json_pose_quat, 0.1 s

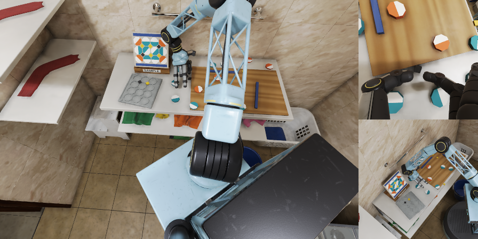R 618 -308 34, -43 -18 -89, -58 81 12, 21, tips 0 -23 158, 30 124 157, 0 21 161, -30 124 157. Camera -5 167 853, 40 -26 -88, -55 -84 0
{"arm": {"position": [0.618, -0.308, 0.034], "rotation": [0.238, 0.309, -0.921, 0.017], "gripper": 0.021, "thumb": [0.000, -0.023, 0.158], "index": [0.030, 0.124, 0.157], "middle": [0.000, 0.021, 0.161], "ring": [-0.030, 0.124, 0.157]}}

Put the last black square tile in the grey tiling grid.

{"arm": {"position": [0.617, -0.309, 0.033], "rotation": [0.238, 0.313, -0.919, 0.022], "middle": [0.000, 0.021, 0.160]}}
